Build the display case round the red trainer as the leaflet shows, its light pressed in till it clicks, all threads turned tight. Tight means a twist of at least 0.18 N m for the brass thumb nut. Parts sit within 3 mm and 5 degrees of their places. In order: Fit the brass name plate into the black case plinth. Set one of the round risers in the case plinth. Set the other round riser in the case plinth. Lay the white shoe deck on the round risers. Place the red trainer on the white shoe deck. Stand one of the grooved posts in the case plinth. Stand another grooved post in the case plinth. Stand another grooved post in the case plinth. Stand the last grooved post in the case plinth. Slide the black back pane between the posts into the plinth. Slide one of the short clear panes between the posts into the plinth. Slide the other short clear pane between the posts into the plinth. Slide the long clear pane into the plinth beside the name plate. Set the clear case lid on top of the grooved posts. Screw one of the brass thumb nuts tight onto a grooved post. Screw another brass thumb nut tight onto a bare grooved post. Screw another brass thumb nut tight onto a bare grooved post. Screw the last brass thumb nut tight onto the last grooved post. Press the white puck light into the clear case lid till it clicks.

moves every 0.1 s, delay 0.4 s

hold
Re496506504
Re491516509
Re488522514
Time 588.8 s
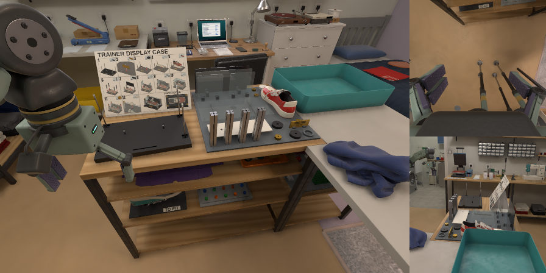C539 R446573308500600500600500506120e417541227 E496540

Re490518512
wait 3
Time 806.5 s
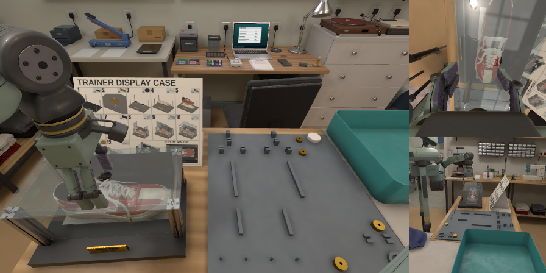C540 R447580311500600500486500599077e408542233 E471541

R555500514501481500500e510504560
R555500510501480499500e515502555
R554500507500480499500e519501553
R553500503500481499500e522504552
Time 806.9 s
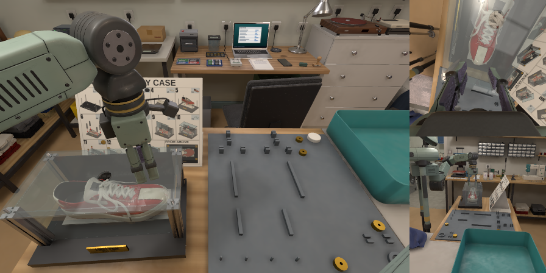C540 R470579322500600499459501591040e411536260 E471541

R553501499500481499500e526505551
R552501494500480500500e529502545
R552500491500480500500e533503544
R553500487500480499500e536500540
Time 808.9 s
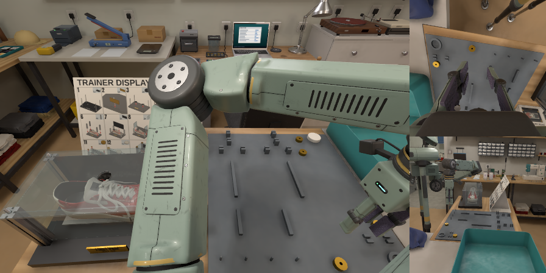C540 R572589291499600500401499484040e491542328 E471541

R500519500
R500508501
hold
R499500500
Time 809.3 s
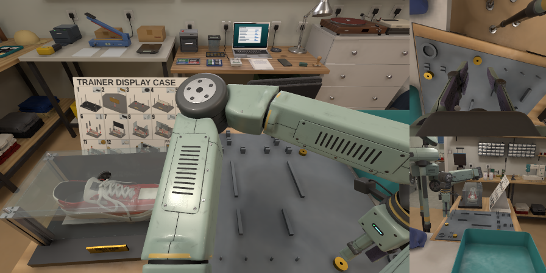C540 R577611287499600500403499477040e498551331 E471541

hold
hold
hold
hold
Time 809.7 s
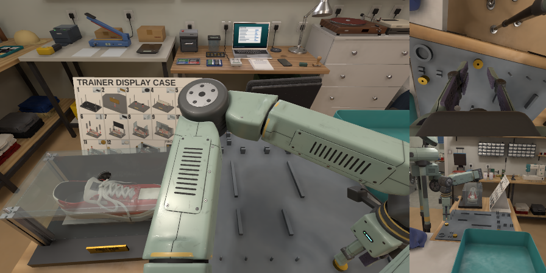C540 R577614287500600500403500478040e498552332 E471541

hold
R500509500500500500497
R501517500
R501523500
R500522500500499499497
R499517500
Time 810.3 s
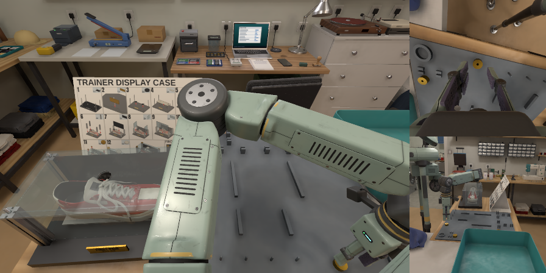C540 R576614287500600500403500478040e498552332 E471541

R500511500
hold
hold
R500500500
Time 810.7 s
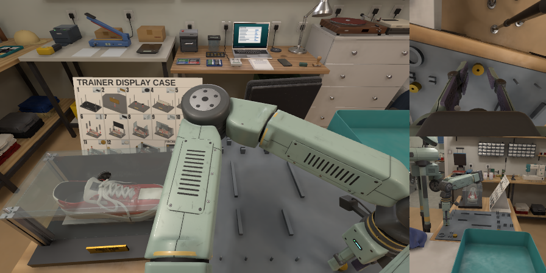C540 R576623287500600500403500477039e499555333 E471541

R500500500500500500477
hold
hold
hold
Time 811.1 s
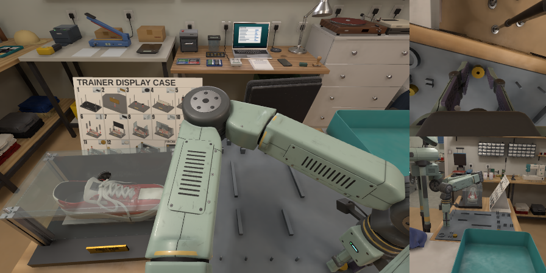C540 R577625287500600500403500477037e499557333 E471541

hold
hold
hold
hold
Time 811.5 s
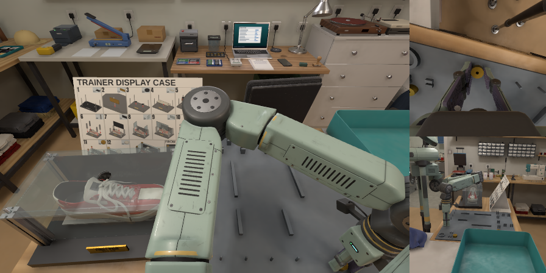C540 R577625287500600500403500477025e499556333 E471541

hold
hold
R500488500
R499475501
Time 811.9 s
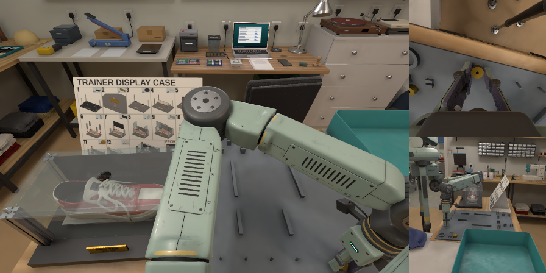C540 R577625287500600500403500477024e499557333 E471541

R498461502e495485496
R497454503500499501500e493483496
R495449505500497501500e491479494
R491448507500496500500e486478493
R486449512500494500500e480480493
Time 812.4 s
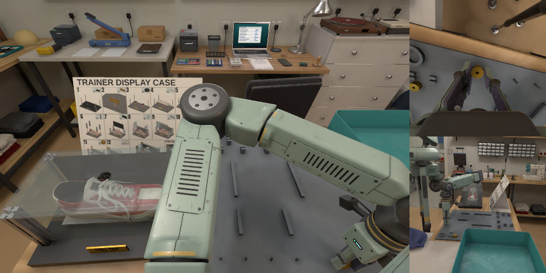C540 R576620287501600500403501477024e498554332 E471541

R481452517500491500500e474482493
R474460524500488501500e467486493
R469469529500486501500e462491493
R464480533500484501500e456497493
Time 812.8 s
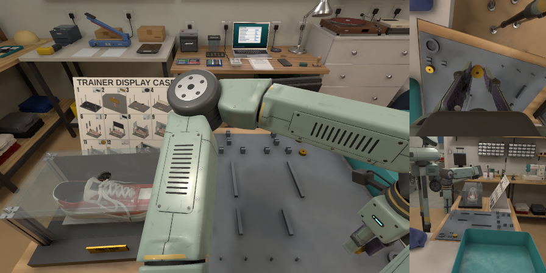C540 R574599289501600501404501473024e494546330 E471541

R461489535500482500500e453502492
R459496535500481500500e452505490
R458499532500481501500e454506488
R457501529500481501500e456507486
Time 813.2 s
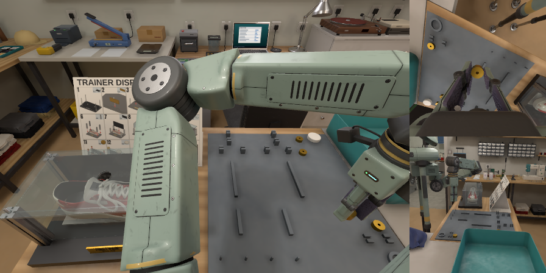C540 R564582299501600501409501458024e480540327 E471541

R456501526500481501500e457507483
R456500522500482500500e459506480
R456500519500481500500e460503476
R456500516500481501500e460491467
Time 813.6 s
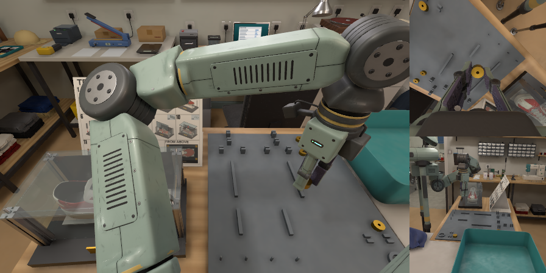C540 R547579313501600500424501435024e460542323 E471541

R455500513500481501500e462490463
R454499510500482500500e465498466
R453500509500481500500e467505468
R453500506500481501500e470503466
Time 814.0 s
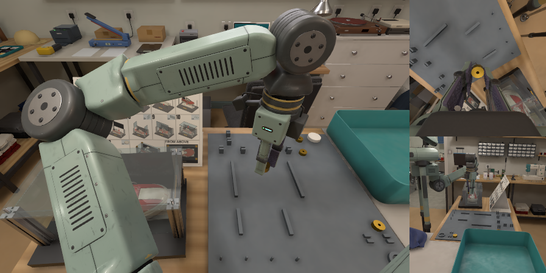C540 R528579322501600500444501417024e441545314 E471541

R453500503500481501500e472492455
R453499501500481501500e475491453
R453500499500482500500
R452500497500481500500
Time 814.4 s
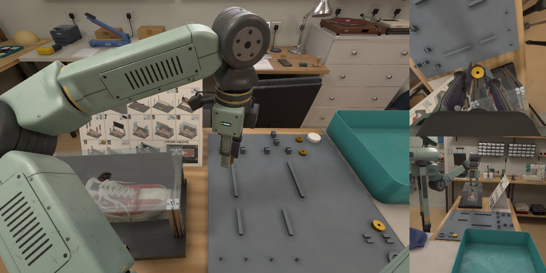C540 R508579327501600500470500405024e426544299 E471541

R451500495500481501500e483498453
R452500494500481501500e488491450
R451500492500481500500e490495451
R451500490500481500500e491503456
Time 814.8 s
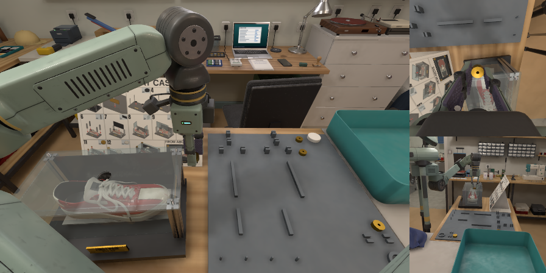C540 R488579328501600500497500400024e414543281 E471541

R451500489500482501500e492508461
R451499487499482501500e498498456
R450499485499481500500e504491452
R451500484500481500500
